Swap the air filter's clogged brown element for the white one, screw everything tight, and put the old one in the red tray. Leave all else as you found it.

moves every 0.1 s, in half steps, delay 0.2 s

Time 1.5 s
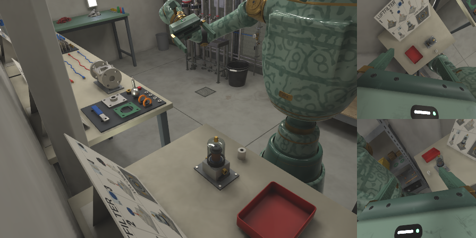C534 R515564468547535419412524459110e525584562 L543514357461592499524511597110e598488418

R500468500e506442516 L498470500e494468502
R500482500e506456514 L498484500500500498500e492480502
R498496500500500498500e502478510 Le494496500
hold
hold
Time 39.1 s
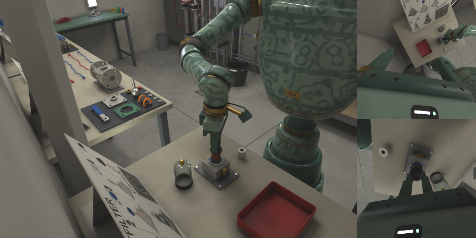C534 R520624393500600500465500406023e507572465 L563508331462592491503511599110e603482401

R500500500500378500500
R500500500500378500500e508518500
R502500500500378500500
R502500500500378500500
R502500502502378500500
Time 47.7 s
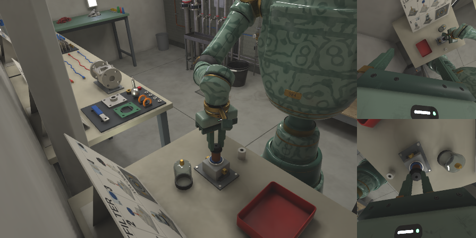C534 R520623393499600500418499443035e519589463 L563508331462592491503510599110e603482401

R500498500500544500500
R500498500500594500500
R500498500500618500500e488490500
R500500500500622500500
R500500500500622500500
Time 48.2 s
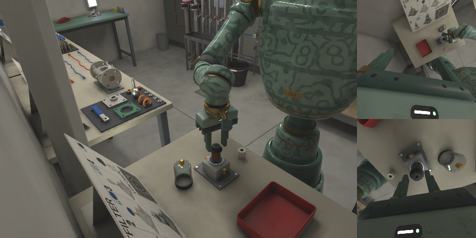C534 R520624393500600500402500482042e518587463 L563508331462592491503510599110e603482401

R500498500500622502500e490490502
R502498500500624502500
R502498500498624502500
R500500502498622500500
R500500502500622500500e492490502
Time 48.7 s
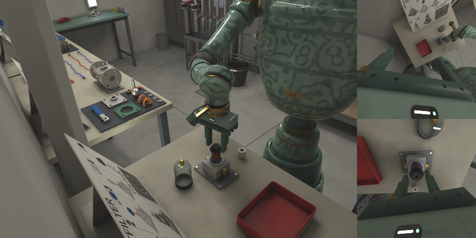C534 R520624393500600500441500581042e515584464 L563508331462592491503511599110e603482401

R500498500500622500500
R500498500500622500500
R500500500500622500500e490490500
R500498500500614502473
R502498502500574500500
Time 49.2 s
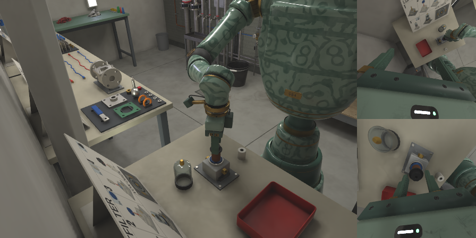C534 R520624393500600500547500588042e512581464 L563508331462592491503510599110e603482401

hold
R502500502500504500500
hold
hold
hold
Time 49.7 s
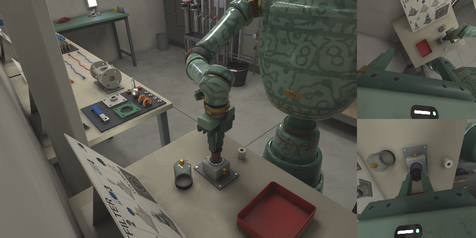C534 R520624393500600500573500569025e511580464 L563508331462592491503510599110e603482401

R502498502500450500500
R502498502500400500500e512512500
R502498502502378500500
R502498502502376498500
R504498502502376498500e512514498
R504498502502376498500
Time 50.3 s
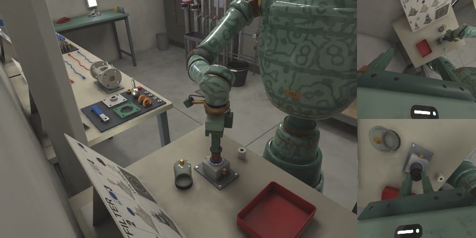C534 R520624393500600500503500600025e513582464 L563508331462592491503510599110e603482401

R504498502500376500500
R502498502500376500500
R502498502502376500500e514514496
R502498502502376500500
R502498502502374498500
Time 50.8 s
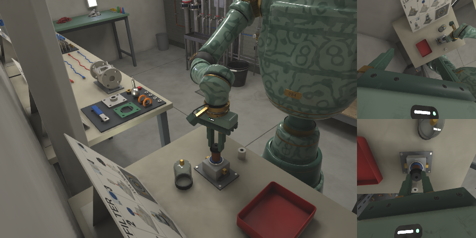C534 R520623393500600499412500547025e516586464 L563508331463592491503510599110e603482401

R502496502502374498500e512510496
R502494502500378500500
R502496502500386500500
R502496502500426498500
hold
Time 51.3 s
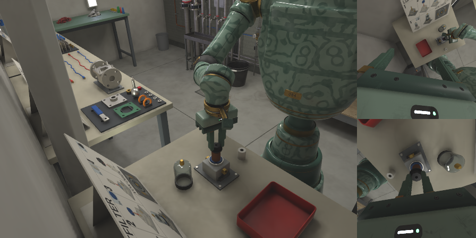C534 R520623393499600500419499442025e519588463 L563508331462592491503510599110e603482401

R502498502502496500500
hold
hold
R502492502500506500500
R498484504500514500500
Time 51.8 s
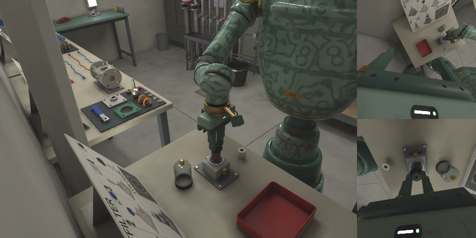C534 R520623393500600500427500432025e519588463 L563508331462592491503510599110e603482401

R488480518500528500500
R473484535500544500500
R453502559498556500500e454490563
R440524575500562500500
R440552577500564498500
